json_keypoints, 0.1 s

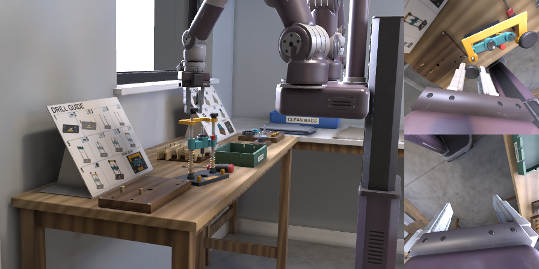R 51 -462 305, 0 0 -100, 96 -27 0, 94. L 435 8 244, 0 1 -100, -77 -64 -1, 30. Base. Camera -155 1529 407, 34 -93 -15, -94 -35 2
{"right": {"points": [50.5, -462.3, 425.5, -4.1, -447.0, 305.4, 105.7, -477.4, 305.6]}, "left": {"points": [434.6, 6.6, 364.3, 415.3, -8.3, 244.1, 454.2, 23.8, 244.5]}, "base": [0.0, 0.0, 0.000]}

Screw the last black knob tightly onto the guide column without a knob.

{"right": {"points": [50.4, -462.3, 425.5, -4.2, -447.0, 305.4, 105.6, -477.4, 305.6]}, "left": {"points": [434.3, 8.3, 362.5, 427.1, 2.2, 242.5, 442.5, 14.9, 242.6]}}
